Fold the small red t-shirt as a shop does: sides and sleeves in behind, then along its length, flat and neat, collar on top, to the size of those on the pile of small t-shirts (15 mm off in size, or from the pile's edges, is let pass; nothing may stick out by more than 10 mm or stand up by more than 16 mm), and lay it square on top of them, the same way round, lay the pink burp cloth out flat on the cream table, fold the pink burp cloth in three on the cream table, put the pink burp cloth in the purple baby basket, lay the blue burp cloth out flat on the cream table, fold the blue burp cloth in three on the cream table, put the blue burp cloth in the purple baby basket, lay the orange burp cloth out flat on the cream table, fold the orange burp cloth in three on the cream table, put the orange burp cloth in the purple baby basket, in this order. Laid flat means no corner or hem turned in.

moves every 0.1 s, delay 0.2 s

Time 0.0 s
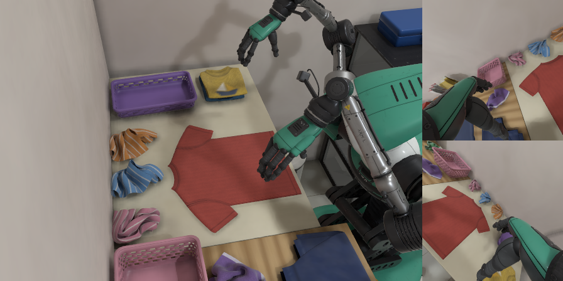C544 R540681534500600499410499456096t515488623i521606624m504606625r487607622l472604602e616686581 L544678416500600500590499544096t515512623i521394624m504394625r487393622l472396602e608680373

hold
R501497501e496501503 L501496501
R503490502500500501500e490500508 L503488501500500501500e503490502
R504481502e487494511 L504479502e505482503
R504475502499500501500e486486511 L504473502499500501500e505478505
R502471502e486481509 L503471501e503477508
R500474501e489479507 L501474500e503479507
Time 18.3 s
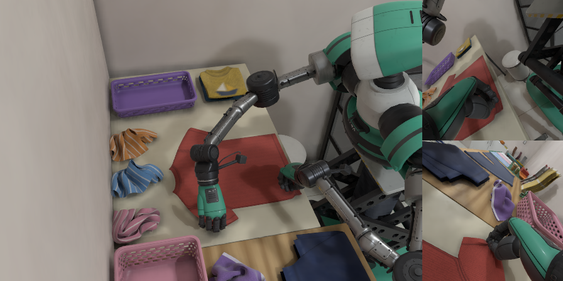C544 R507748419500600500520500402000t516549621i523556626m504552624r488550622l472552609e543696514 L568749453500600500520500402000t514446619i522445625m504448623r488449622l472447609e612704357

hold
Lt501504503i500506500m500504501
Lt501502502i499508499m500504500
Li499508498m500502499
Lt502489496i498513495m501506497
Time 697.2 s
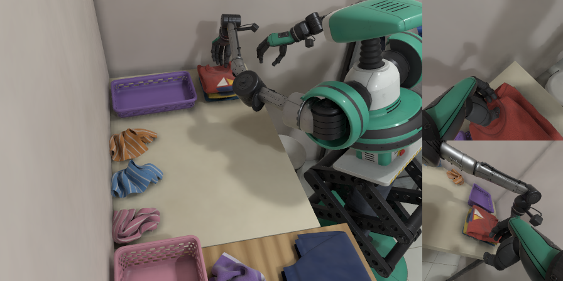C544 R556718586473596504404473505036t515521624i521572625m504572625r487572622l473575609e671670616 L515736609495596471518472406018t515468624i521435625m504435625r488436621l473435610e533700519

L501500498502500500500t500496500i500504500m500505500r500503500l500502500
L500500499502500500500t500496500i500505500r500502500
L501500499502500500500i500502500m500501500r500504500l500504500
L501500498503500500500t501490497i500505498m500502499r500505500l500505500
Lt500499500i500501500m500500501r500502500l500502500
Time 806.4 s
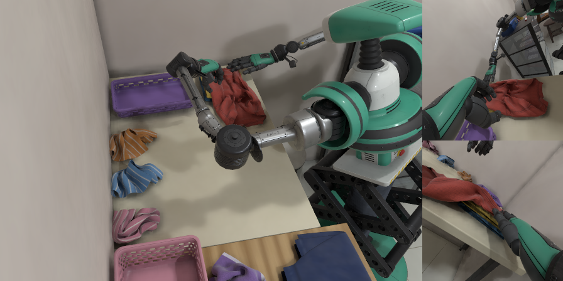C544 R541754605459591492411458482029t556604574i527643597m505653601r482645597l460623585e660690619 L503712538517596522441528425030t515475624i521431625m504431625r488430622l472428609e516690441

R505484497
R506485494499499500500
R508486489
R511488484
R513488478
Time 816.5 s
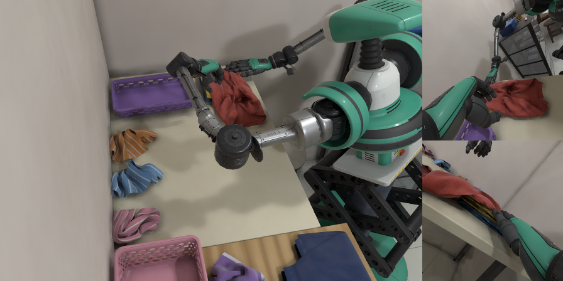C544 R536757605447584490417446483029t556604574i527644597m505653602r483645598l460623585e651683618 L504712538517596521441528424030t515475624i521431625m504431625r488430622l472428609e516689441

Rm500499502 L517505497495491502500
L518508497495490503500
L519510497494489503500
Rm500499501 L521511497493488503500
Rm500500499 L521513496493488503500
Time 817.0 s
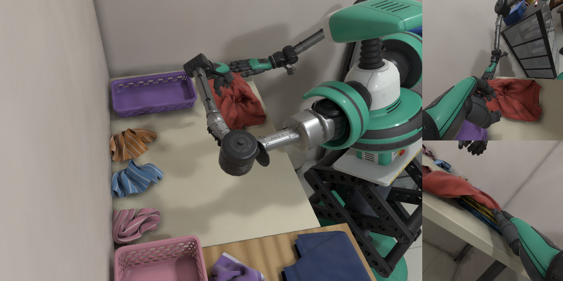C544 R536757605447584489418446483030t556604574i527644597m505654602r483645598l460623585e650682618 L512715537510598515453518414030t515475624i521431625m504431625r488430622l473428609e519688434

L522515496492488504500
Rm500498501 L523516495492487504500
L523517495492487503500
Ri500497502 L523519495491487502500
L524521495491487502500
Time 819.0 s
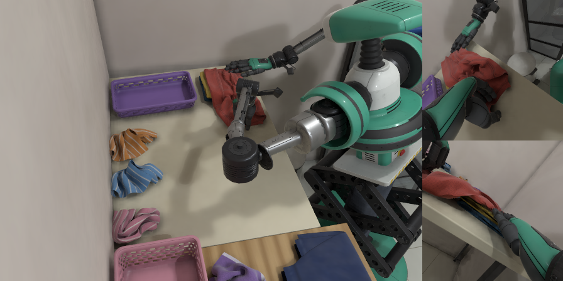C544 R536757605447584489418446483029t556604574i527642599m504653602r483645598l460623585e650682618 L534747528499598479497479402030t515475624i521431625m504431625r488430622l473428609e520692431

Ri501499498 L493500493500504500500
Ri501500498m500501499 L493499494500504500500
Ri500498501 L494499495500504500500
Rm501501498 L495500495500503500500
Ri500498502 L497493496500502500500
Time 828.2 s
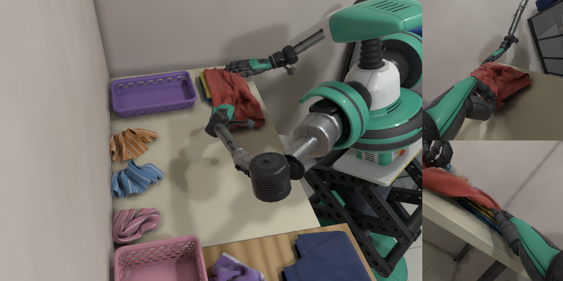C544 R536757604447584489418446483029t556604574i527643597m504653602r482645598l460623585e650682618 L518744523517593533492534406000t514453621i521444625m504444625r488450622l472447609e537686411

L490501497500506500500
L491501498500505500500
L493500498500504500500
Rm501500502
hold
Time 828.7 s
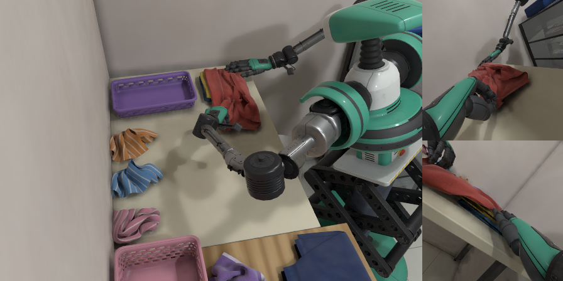C544 R536757604447584489417446483029t556604574i527643597m504653601r482645598l460623585e650682618 L513745521520593531482535408000t514453621i521444625m504444625r488450622l472447609e534687414

hold
hold
Rm500499501
hold
R501494500500500498500m500499500
R502481500501500497500m500499501e508490500
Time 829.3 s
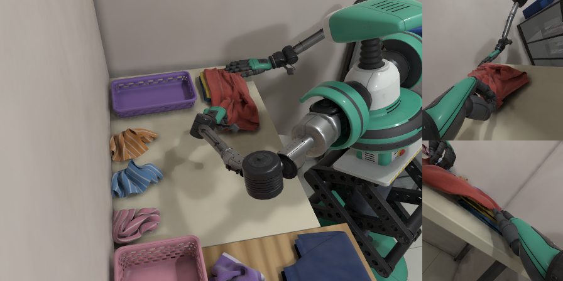C544 R536757604447584489417446483030t556604574i527643597m505654602r482645598l460623585e650682618 L512745521521593530480535408000t514453621i521444625m504444625r488450622l472447609e533687415

R502473499501500497500e514490501 L500500500
R504475499501501498500i500501499m500500499e515492501
R505484495501502498500m500500499e517504502
R506488488501502498500i500502498
R509492484501503498500i500501499
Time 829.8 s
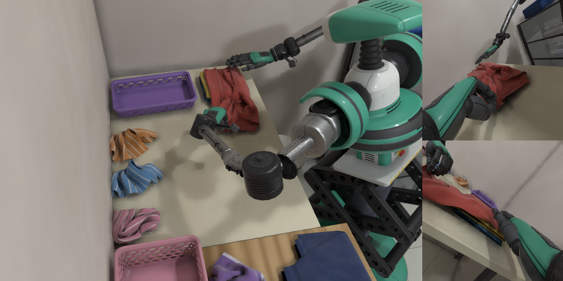C544 R538748604451587491415450483028t556604574i527642598m505652603r482644598l460623585e655679618 L512745521521593530480534408000t514453621i521444625m504444625r488450622l472447609e533688415

R511493479502503498500
R515492470503505498500
R516490458503505499500
R517492451503506499500
R516495450503506499500
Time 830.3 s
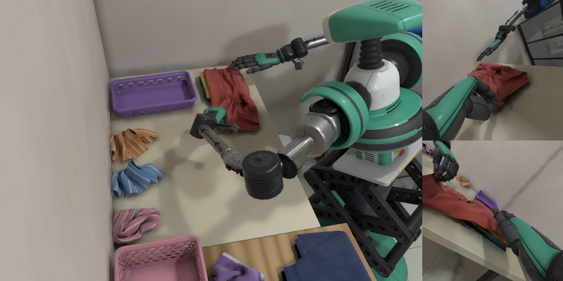C544 R544744591454589497412454487029t556604574i527644597m505653602r482644598l460623585e668698618 L512745521521593530480534408000t514453621i521444625m504444625r488450622l472447609e533688415

R514498454503506500500
R512502459503505501500
R500500500500500500500
hold
hold
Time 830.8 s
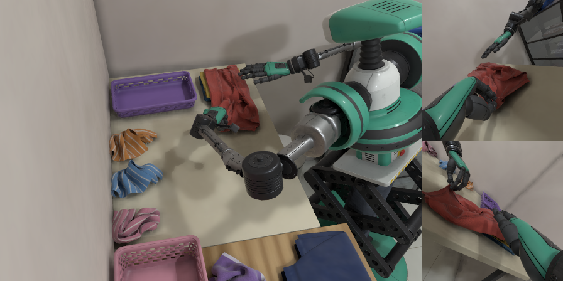C544 R550742574454589503411455492029t556604574i527644597m505653602r483644598l460623585e669708616 L512745520521593531480535408000t514453621i521444625m504444625r488450622l472447609e533687415

hold
hold
R500500501500500500500
hold
Re499494502
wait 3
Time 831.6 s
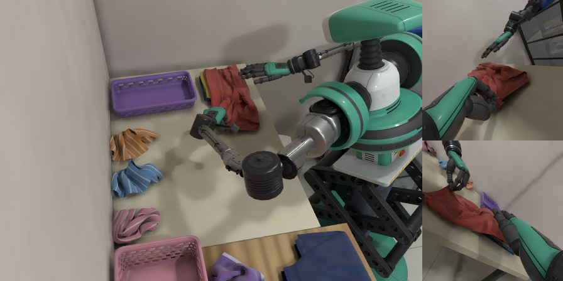C544 R550742574454589504411454492029t556604574i527644597m505653602r483644598l460623585e669708616 L512745521521593530480534408000t514453621i521444625m504444625r488450622l472447609e533688415

hold
hold
hold
Re499494502
R500499499e496483504
Re495476505
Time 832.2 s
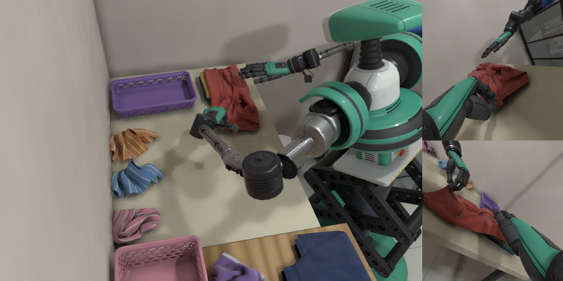C544 R550741574454589504411454492029t556604574i527644597m505653602r483644598l460623585e669707617 L512745521521593530480534408000t514453621i521444625m504444625r488450622l472447609e533688415

R499498500e494474505
R499499500e493475504
R499499499500500501500e493475503
Re493474502
R500499499e491474501
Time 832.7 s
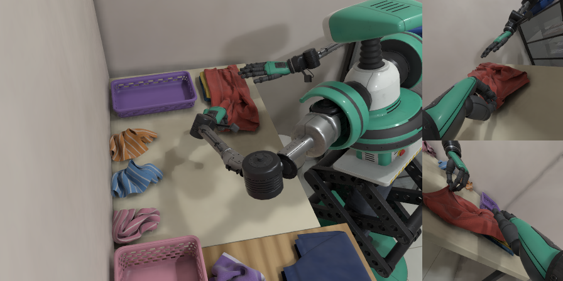C544 R550741574454589504411455492029t556604574i527644597m505653602r483644598l460623585e666696619 L512745521521593530480534408000t514453621i521444625m504444625r488450622l472447609e533687415

Re491474500
R500499499e491476499
Re494483499 L500499500
hold
hold
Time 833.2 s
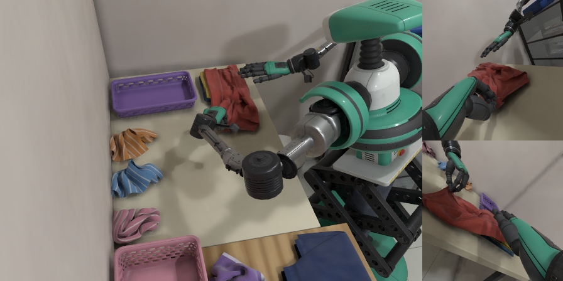C544 R550741574454589504411454492029t556604574i527644597m505653602r483644598l460623585e662682619 L512745521521593530480534408000t514453621i521444625m504444625r488450622l472447609e533687415

hold
R502500491
R504502482500501501500
R505503478501502501500
R505504478501502500500
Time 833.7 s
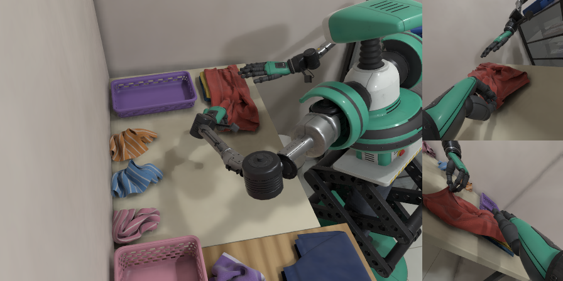C544 R550741573454589504411455492029t556604574i527644597m505653602r483644598l460623585e661681619 L512745521521593530480534408000t514453621i521444625m504444625r488450622l472447609e533688415

R505505478501502500500
R505505477501502501500
R505506478501502501500e481508498
R505508478501502501500
R505509479501502500500
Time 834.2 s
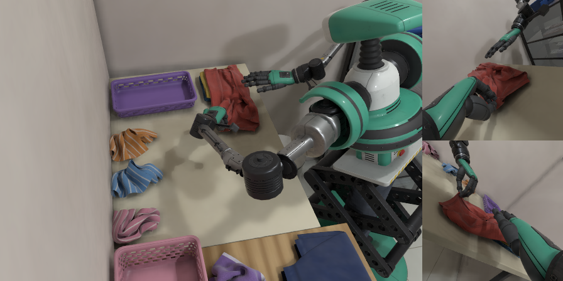C544 R553744561453588507412453495029t556604574i527644597m505653602r483644598l460623585e654686619 L512745521521593530480534408000t514453621i521444625m504444625r488450622l472447609e533688415

R504509480501503500500
R503510483501503501500
R503512485501503501500
R502512490501503500500
R501512493501502500500e488509495
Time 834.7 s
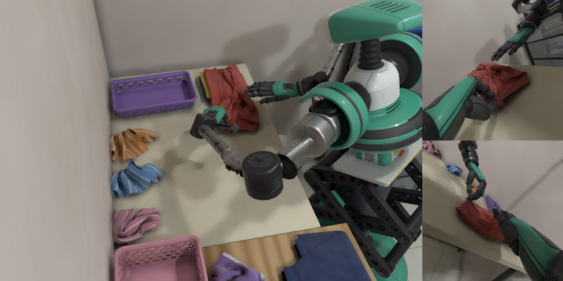C544 R556748551452587511412452498029t556604574i527644597m505653602r483644598l460623585e643693617 L512745521521593530480534408000t514453621i521444625m504444625r488450622l472447609e533688415

R499512495501501500500e490507495
R496512497501501501500e491508495
R492513498
R488513498
R488513498
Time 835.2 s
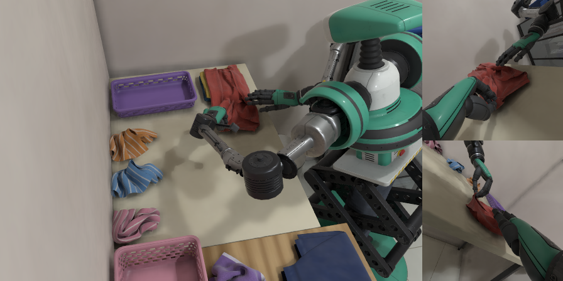C544 R555755547452587514413451500029t556604574i527644597m505653602r483644598l460623585e637698614 L512745521521593530480534408000t514453621i521444625m504444625r488450622l472447609e533687415

R490512498
R492512498
R494511498
R497507499
R499502500
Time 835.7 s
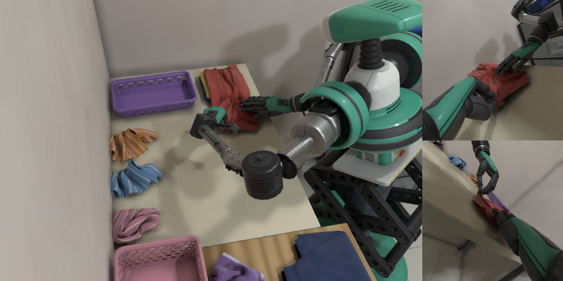C544 R550762546452587514413451501029t556604574i527644597m505653602r483644598l460623585e633703611 L512745521521593530480534408000t514453621i521444625m504444625r488450622l472447609e533687415

hold
hold
R501490500499500499500e499491502
R502480499499501498500e499485503
R502475499499501498500e500484503
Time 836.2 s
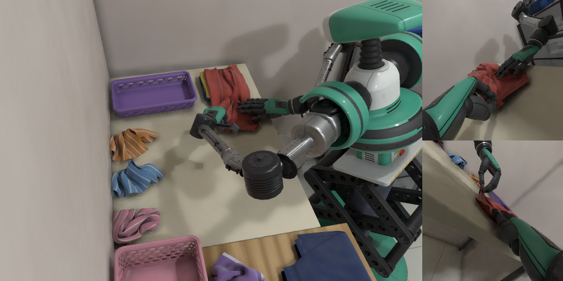C544 R549763546452587514413451501029t556604574i527644597m505653602r483644598l460623585e632704611 L512745521521593530480534408000t514453621i521444625m504444625r488450622l472447609e533687415

R502475498498502498500e500486502
R501476496497505498500e495489500
R500476495497508499500e489493496
R499477491497511499500
R499477489497514499500
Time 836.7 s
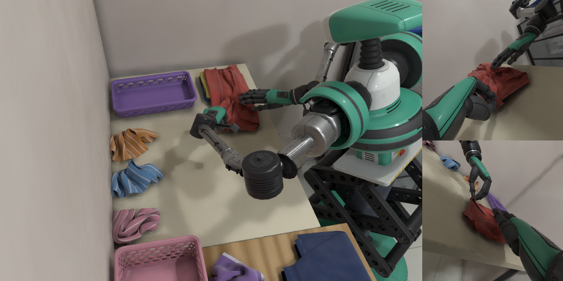C544 R550751545456589513411455507029t556604574i527644597m505653602r483644598l460623585e631697612 L512745521521593530480534408000t514453621i521444625m504444625r488450622l472447609e533687415

R498478485497515499500
R497479483498515499500
R496482480498515499500
R496484479498514499500e467504470
R495487479498513500500e470503470
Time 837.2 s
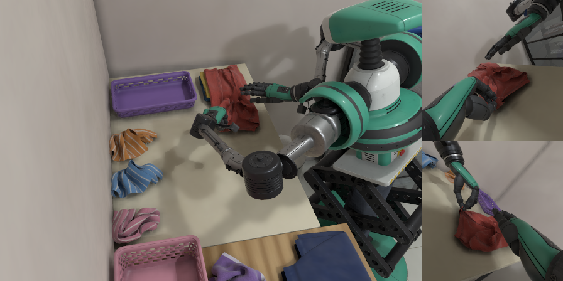C544 R549739538461590519416457532029t556604574i527644597m505653602r482644598l460623585e618699604 L512745521521593530480534408000t514453621i521444625m504444625r488450622l472447609e533688415

R495490479498511500500e474504470
R495493479498510499500e476502471
R495493481498509499500e478485474
R497495488499506500500e486481484
R499498496
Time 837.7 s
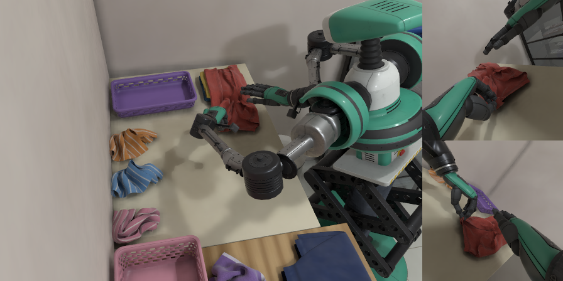C544 R546734527467591523424460552029t556604574i527644597m505653602r482644598l460623585e604701588 L512745521521593530480534408000t514453621i521444625m504444625r488450622l472447609e533688415

hold
hold
hold
hold
Rt503498501i500498502m500500501
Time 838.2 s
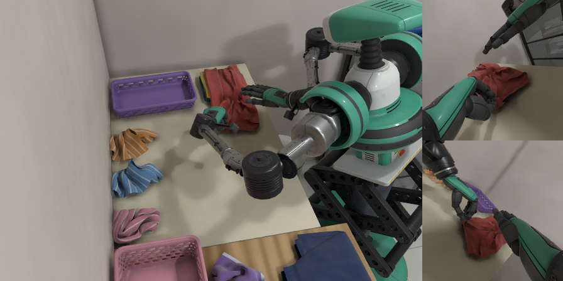C544 R546733526467591524426460554029t556604574i527644597m505653602r482644598l460623585e600696584 L512745521521593530480534408000t514453621i521444625m504444625r488450622l472447609e533687415

Rt518481511i498490510m499494506r500498502
Rt521453530i496479519m499483515r502489510l502497504
Rt500425544i495471522m499467520r504476518l506491510
Rt457410540i496473517m500469515r504470519l508489511
Rt445429521m500472508r503479511l509488510
Rt458460504i499492503m500485503r501485506
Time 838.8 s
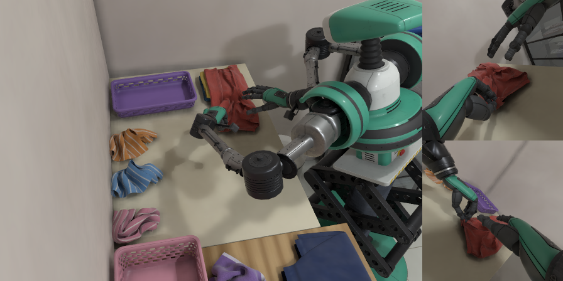C544 R546733526467591524426460554053t576561602i523624615m504635617r485633608l462620590e600696584 L512745521521593530480534408000t514453621i521444625m504444625r488450622l472447609e533687415

Rt482482497i500497501m500492501l503496503
Rt493492498l501497502
Rt494496499l501497502
Rl501497502
Rt497500500l501497502
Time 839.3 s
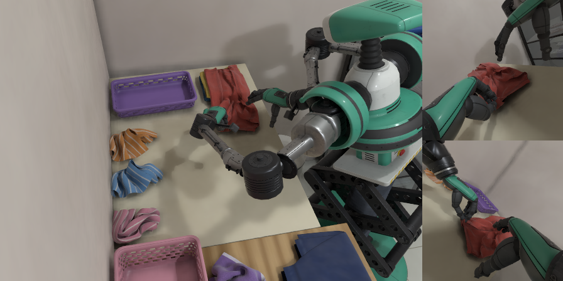C544 R546733526467591524426460554096t520489624i521606624m504607625r487607621l471607600e600696584 L512745521521593530480534408000t514453621i521444625m504444625r488450622l472447609e533687415

R499501500t499505501i500491501m500494500r500494500l501496503 L500497500500501500500
R496505501498500502500t499509501l500497502e501508501 L500493501500502500500
R494509501497501503500t499513501i500488501m500490500r500490500l500494503e503514502 L500489503501503499500
R494512502497502503500t499513500i500487500m500488500r500488500l500491504e503517501 L500487503501504499500
R495512501497502503500t500512500i500487500m500487500r500487500l500491504e505518501 L500485503501505499500
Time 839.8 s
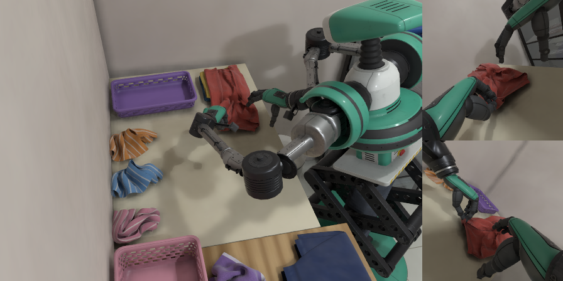C544 R545734526466591523427459555092t516493624i521598625m504602625r487602621l472601604e600697584 L512744521521593530479535409000t514453621i521444625m504444625r488450622l472447609e533688415

R497515501497501503500t500512500i500488500m500487500r500487500l500494503e506523501 L500485503500505498500
R499515501t500514500i500488500m500488500r500487500l500491502e507522501 L499484504500505498500
R500515501499500501500t500512500i500495500m500488500r500488500l501488501e506519500 L500486504501505499500
R501513500t500503500i500495500m500494500r500495500l500490500e505514499 L499486503501504499500
R501512499t500502500i500497500m500495500r500495500e504513498 L500488503501504499500
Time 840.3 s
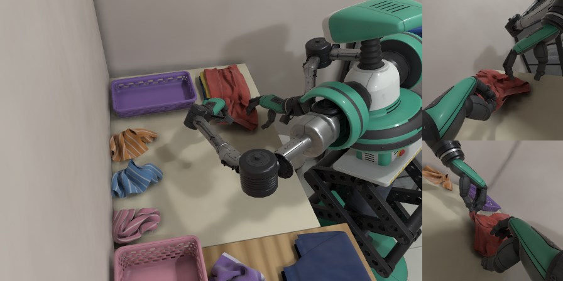C544 R542741526463591519430459558053t515513624i521579625m504583625r487583621l472589609e603708585 L512737523526592529472536411000t514453621i521444625m504444625r488450622l472447609e531688417

R501508499t500499500i500499500m500501500l500496499e503510498 L500491502
R501504500t501506499i500497500m500499500
Rt500501500i500499500m500498500l500499500
R500500500t500503500i500498500m500499500l500499500
Rt500510499i500494499m500497500
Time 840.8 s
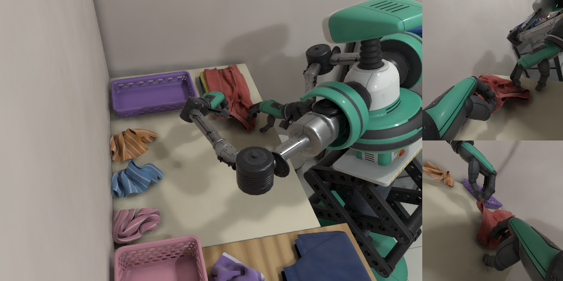C544 R543746526462591518430459559041t515519624i521574625m504576625r487574621l473576609e605714584 L511731524529591529468538413000t514453621i521444625m504444625r488450622l472447609e529689419

Rt501515497i500492498m500496499
Rt500497500i500502500m500499500
hold
R500500500
R500501500e502506499
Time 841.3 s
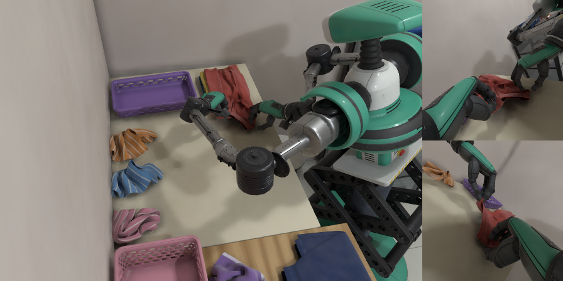C544 R543746526462591518430459559024t516530623i521568624m504572624r487574621l473575609e605714584 L511732524529591529468538413000t514453621i521444625m504444625r488450622l472447609e529689419

Re503507498
hold
hold
hold
hold
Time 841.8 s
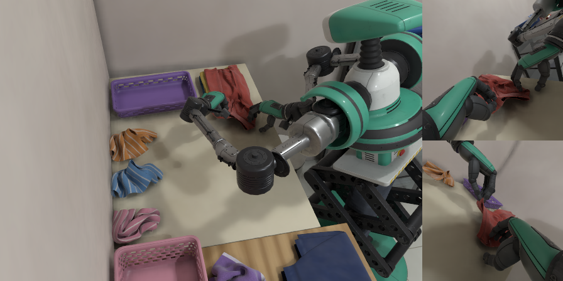C544 R543746526462591518430459559037t515521624i521573625m504573625r487574621l473575609e606715584 L511731524529591529468538413000t514453621i521444625m504444625r488450622l472447609e529688419

R500501500t500499501
R500502500e502508499
hold
L500499500
Rt499497500
hold
